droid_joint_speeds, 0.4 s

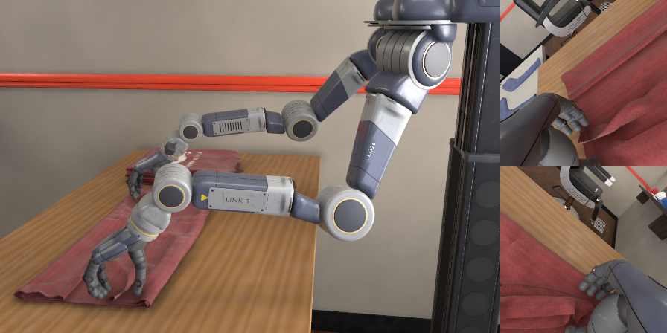R joints 2 51 -27 36 10 -44 17, 726 -132 835, 8 0 -100, 100 3 8, 52, tips 15 13 125, 21 81 125, 4 81 125, -13 81 121, -27 83 109. L joints 36 33 -24 66 21 -61 -14, 599 360 831, 0 0 -100, -100 -3 0, 45, tips 15 -17 124, 21 -76 125, 4 -77 125, -13 -77 121, -27 -79 109. Torso joints 626. Base. Camera 232 1152 1309, 15 -95 -28, -99 -15 0

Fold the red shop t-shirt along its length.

[-0.06, 0.06, 0.00, -0.15, -0.06, 0.17, 0.08, 0.45, 0.000, 0.000, 0.000, 0.000, 0.000, 0.000, 0.000, 0.000, 0.000, 0.000, 0.000, 0.000, 0.000, 0.000, 0.000, -0.07, 0.09, 0.00, -0.13, 0.01, 0.05, 0.04, 0.53, 0.000, 0.000, 0.000, 0.000, 0.000, 0.000, 0.000, 0.000, 0.000, 0.000, 0.000, 0.000, 0.000, 0.000, 0.000, 0.000, 0.000, 0.000, 0.000]
